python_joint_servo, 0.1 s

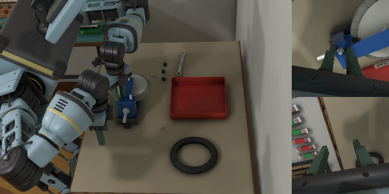R joints 143 76 -82 129 -67 108 -123, 357 -340 235, -1 0 -100, 0 100 0, 52. L joints 125 8 -85 113 -85 94 -113, 355 -34 126, 0 0 -100, 62 78 0, 22. Torso joints 341. Base. Camera 679 -1379 1322, -12 74 -66, 99 9 -9
right.servo_j([2.491, 1.319, -1.438, 2.245, -1.173, 1.890, -2.144])
right.gripper.move(0.052)
left.servo_j([2.173, 0.142, -1.487, 1.980, -1.486, 1.633, -1.973])
left.gripper.move(0.022)
torso.move(0.341)
base.move(0.000, 0.000, 0.000)

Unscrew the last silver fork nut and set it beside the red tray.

left.servo_j([2.160, 0.140, -1.477, 1.981, -1.495, 1.645, -2.227])
left.gripper.move(0.000)
